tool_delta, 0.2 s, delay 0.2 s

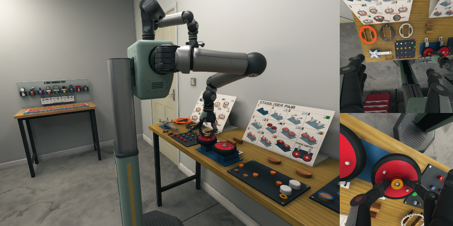R 208 397 1027, -4 100 2, -86 -5 51, 30, tips 0 -25 145, 23 102 130, 0 23 147, -23 100 131. L 166 -34 1354, 0 100 0, 36 0 -93, 126, tips 0 76 145, 23 -74 147, 0 -74 147, -23 -74 147. Base. Camera 495, -1 24 97, 100 3 0

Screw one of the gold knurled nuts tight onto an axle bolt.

R500500501500500500485t500509500i500499500m500491500r500503497 L500500500500500500500 B500500500
